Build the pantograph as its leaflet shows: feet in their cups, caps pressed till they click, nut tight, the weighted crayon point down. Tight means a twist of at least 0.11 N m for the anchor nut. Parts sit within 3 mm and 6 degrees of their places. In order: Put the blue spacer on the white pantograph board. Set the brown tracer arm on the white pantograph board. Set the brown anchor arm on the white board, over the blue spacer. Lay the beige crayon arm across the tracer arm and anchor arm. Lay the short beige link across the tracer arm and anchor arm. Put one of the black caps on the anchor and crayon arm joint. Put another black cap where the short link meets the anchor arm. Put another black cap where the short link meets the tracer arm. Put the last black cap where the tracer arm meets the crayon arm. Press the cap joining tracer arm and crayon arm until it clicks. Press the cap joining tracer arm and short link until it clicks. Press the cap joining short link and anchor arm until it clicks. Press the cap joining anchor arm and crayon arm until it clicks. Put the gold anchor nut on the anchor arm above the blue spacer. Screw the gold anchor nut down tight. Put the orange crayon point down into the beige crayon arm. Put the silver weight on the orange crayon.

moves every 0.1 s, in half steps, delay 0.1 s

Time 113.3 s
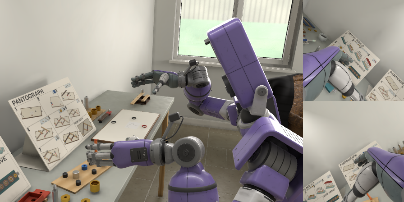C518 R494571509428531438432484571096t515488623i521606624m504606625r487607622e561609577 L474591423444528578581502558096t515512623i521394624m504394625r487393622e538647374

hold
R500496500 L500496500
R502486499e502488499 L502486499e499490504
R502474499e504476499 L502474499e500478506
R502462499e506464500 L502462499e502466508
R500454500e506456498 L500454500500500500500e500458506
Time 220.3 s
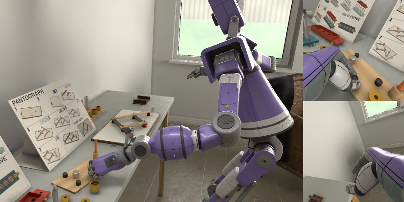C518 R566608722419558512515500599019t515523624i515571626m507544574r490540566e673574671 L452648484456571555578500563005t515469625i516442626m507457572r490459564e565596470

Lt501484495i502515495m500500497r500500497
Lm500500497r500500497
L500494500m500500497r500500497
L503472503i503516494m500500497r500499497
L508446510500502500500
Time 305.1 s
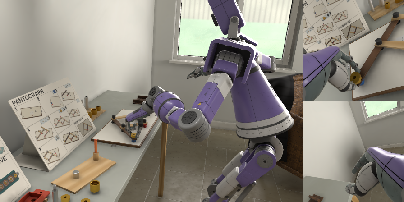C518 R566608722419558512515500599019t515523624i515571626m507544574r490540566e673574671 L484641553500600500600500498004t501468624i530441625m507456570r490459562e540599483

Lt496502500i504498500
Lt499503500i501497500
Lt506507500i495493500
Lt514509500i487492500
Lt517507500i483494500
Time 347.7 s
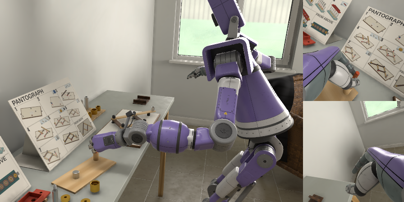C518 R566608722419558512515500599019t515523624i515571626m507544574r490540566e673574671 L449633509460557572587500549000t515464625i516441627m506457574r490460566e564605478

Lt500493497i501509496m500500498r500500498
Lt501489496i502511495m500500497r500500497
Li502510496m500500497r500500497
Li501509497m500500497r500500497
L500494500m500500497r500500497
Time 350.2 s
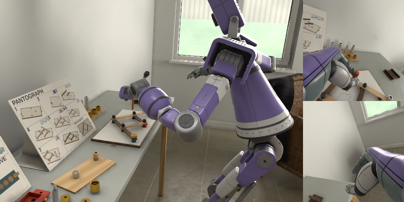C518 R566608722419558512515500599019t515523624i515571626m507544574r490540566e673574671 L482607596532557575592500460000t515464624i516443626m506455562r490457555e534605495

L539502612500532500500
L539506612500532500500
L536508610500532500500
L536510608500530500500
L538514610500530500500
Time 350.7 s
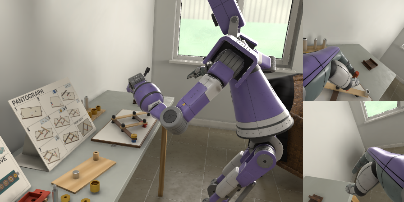C518 R566608722419558512515500599019t515523624i515571626m507544574r490540566e673574671 L492609625553557563576500435000t515464624i516443626m506455562r490457555e524608519

L539520605500530500500
L535532581500524500500
L531542555500516500500
L519530525
L509512508501502502500
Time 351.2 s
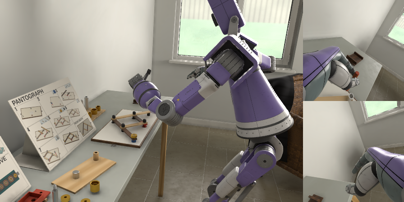C518 R566608722419558512515500599019t515523624i515571626m507544574r490540566e673574671 L502616643564557551563500422000t515464624i516443626m506455562r490457555e523608537

hold
hold
L507502502499500498500
L515502506497500499500
L520504508496500499500
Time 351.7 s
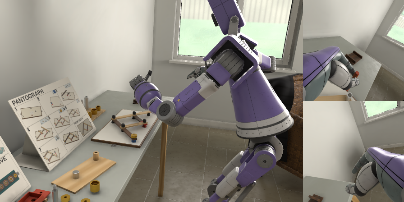C518 R566608722419558512515500599019t515523624i515571626m507544574r490540566e673574671 L503617644564558551563499422000t515464624i516443626m506455562r490457555e523609537

L520508508
L515512506497500499500
L507512502
L500508500
L500504500
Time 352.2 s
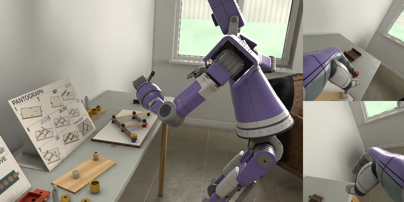C518 R566608722419558512515500599019t515523624i515571626m507544574r490540566e673574671 L506619645564558550563498422000t515464624i516443626m506455562r490457555e524610537

hold
hold
L500504500
L500508500
L500510500
L500512500
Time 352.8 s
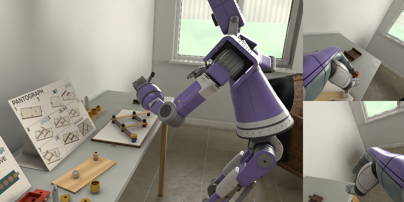C518 R566608722419558512515500599019t515523624i515571626m507544574r490540566e673574671 L506620645564558550563498422000t515464624i516443626m506455562r490457555e525610537

L500512500
L502512499
L502512499
L500512500
L500512500
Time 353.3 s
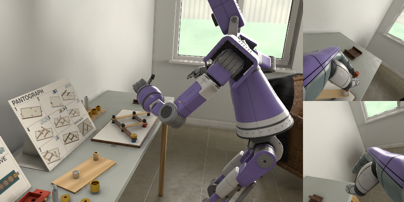C518 R566608722419558512515500599019t515523624i515571626m507544574r490540566e673574671 L506623645564558550563498422000t515464624i516443626m506455562r490457555e526611537

L500512500
L500512500
L500512500
L500512500
L498512501
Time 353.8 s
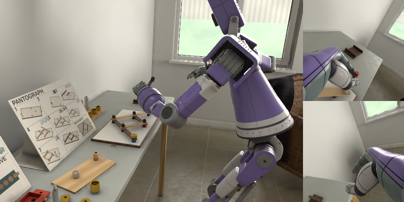C518 R566608722419558512515500599019t515523624i515571626m507544574r490540566e673574671 L506626645564558550563498422000t515464624i516443626m506455562r490457555e527612537

L498512501
L500512500
L500510500
L498510501
L498512501
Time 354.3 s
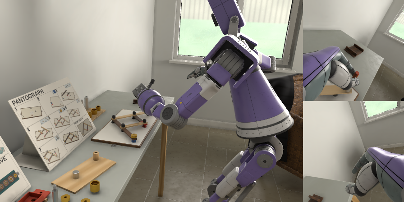C518 R566608722419558512515500599019t515523624i515571626m507544574r490540566e673574671 L506629645564558550563498422000t515464624i516443626m506455562r490457555e527612538

L500512500
L500512500
L500512500
L500510500
hold
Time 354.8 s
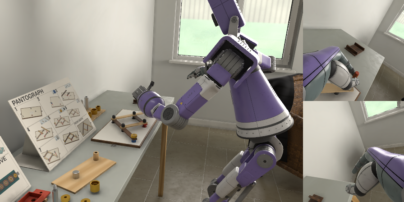C518 R566608722419558512515500599019t515523624i515571626m507544574r490540566e673574671 L506632645564558550563498422000t515464624i516443626m506455562r490457555e528613538

L500504500500500500500
hold
L500500500
hold
hold
hold
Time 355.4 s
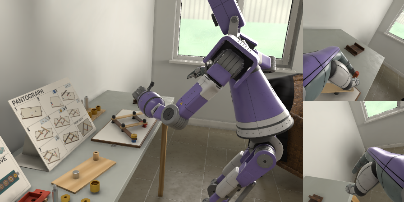C518 R566608722419558512515500599019t515523624i515571626m507544574r490540566e673574671 L506632645564558550563498422000t516464624i516443625m506455562r490457555e528613538

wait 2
Lt501491497i501508497
Lt500496499i500503499
Lt500501500i500499500
Li500499500
Lt500502500i500499500
Lt500502500i500498500
Lt500505500i499495500m500500501r500500501
Lt500509500i499490500m500500502r500502505
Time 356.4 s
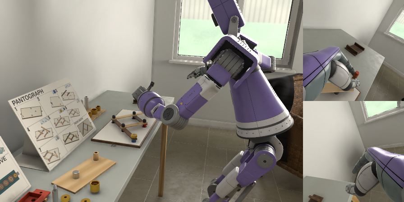C518 R566608722419558512515500599019t515523624i515571626m507544574r490540566e673574671 L506632645564558550563498422005t515467624i516439626m506455562r490457556e528613538

Lt500512500i499487500m500501507r500503506
Lm500503506r500502507
Lm500501507r500501505
Lm500500506r500500504
hold
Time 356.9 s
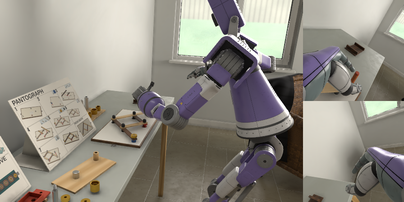C518 R566608722419558512515500599019t515523624i515571626m507544574r490540566e673574671 L506632645564558550563498422022t515479624i515426626m506457572r490460565e528613538

hold
L500498500
L492480490
L480458477
L471454449500490500500
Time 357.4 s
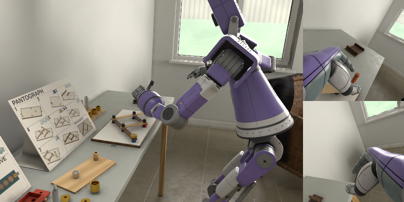C518 R566608722419558512515500599019t515523624i515571626m507544574r490540566e673574671 L504628643564558550563498422023t515479624i515426626m506457574r490460566e527612537

L469462418500478500500
L468474397500470500500
L470482388501468502500
L471490385500470500500
L471492387500470500500
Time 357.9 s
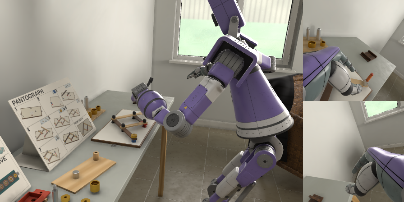C518 R566608722419558512515500599019t515523624i515571626m507544574r490540566e673574671 L495622618549559564580498440023t515479624i515426626m506457574r490460566e532612512

L469492386498470501500
L471494387498470501500
L472496389498470501500
L470498388500470500500
L470500390500470500500
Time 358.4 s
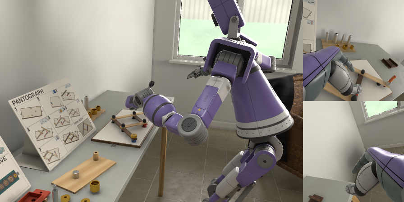C518 R566608722419558512515500599019t515523624i515571626m507544574r490540566e673574671 L486620589529560575593499464023t515479624i515426626m506457574r490460566e543605487

L470504388498468501500
L471504387498468501500
L470504388498468501500
L471506392498470501500
L470506390498470501500
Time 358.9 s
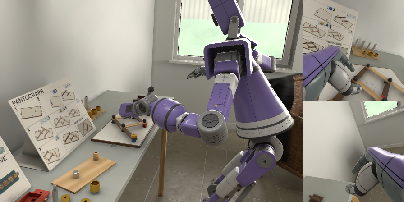C518 R566608722419558512515500599019t515523624i515571626m507544574r490540566e673574671 L478621559507561579600499492023t515479624i515426626m506457574r490460566e557595472

L470506390498468501500
L470506390498468501500
L470508388498468501500
L469508386497468499500
L470508390499468498500
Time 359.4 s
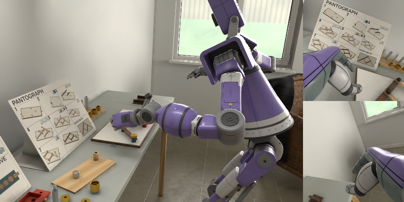C518 R566608722419558512515500599019t515523624i515571626m507544574r490540566e673574671 L469622530485562577598499520023t515479624i515426626m506457574r490460566e569593467

L471510392500468500500
L470512390498468501500
L470512390498468501500
L468514390497468499500
L470516394497468499500
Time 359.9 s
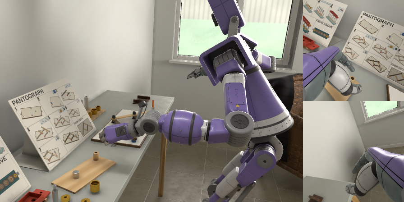C518 R566608722419558512515500599019t515523624i515571626m507544574r490540566e673574671 L460625501464563569588499547023t515479624i515426626m506457574r490460566e574595468

L469518392497468499500
L470522394498468501500
L467526399498468501500
L465534406497468499500
L461546439497474499500
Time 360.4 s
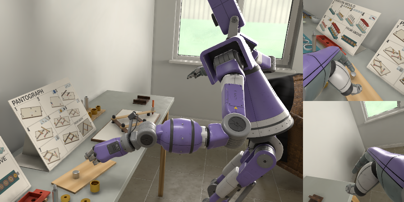C518 R566608722419558512515500599019t515523624i515571626m507544574r490540566e673574671 L451631474447564556572500570023t515479624i515426626m506457574r490460566e569598470

L462556479498482501500
L473544502498490501500
L489520506
hold
hold
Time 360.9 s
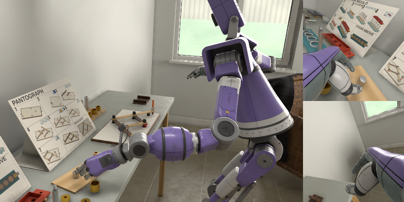C518 R566608722419558512515500599019t515523624i515571626m507544574r490540566e673574671 L446639471442564550566500575023t515479624i515426626m506457574r490460566e564603475

L487508506
L473520513
L465526516
L468526517502498499500
L474524517
